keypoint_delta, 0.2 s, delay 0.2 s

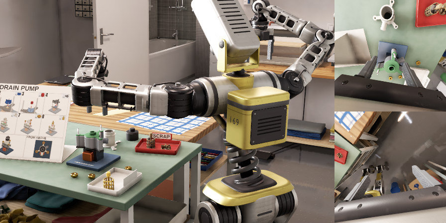R 378 345 2028, 0 100 0, 88 0 48, 110. L -267 516 1814, 0 100 0, 86 0 -51, 66. Base. Camera 704, 0 27 96, 100 0 0

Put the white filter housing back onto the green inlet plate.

R500500500 L521482598495500493503500504 B500500500
